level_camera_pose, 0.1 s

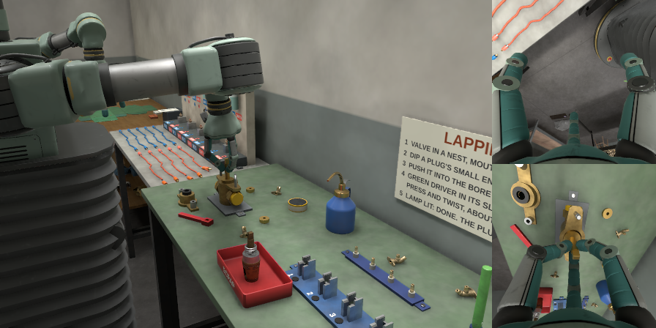R -59 357 1029, 7 99 11, 100 -7 5, 6, tips 0 -12 146, 10 6 147, -8 5 147. L -462 247 1295, 0 100 0, 43 0 -90, 142, tips 0 82 147, 71 -41 147, -71 -41 147. Base. Camera 468, -1 32 95, 100 3 0
R485589507507599511600493505006t500500500i500500500m500500500 L385562574500600500543500410142t500500500i500500500m500500500 B500500500

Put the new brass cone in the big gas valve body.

R485592507507599510600493505009t500518489i477486483m523488484
